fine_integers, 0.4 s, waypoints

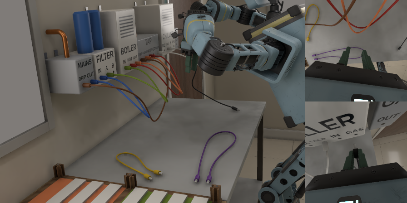R 622 -68 344, 45 9 -89, 18 -98 -1, 15. L 357 349 309, 15 -2 -99, -10 -100 0, 35. Base. Camera -355 1685 613, 55 -79 -28, -83 -55 -7
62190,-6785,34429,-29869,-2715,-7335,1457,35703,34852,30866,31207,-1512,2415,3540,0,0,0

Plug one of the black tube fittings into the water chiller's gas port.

63582,-7400,34631,-29838,-2844,-7327,0,35697,34850,30869,31204,-1512,2415,3540,-8,0,0
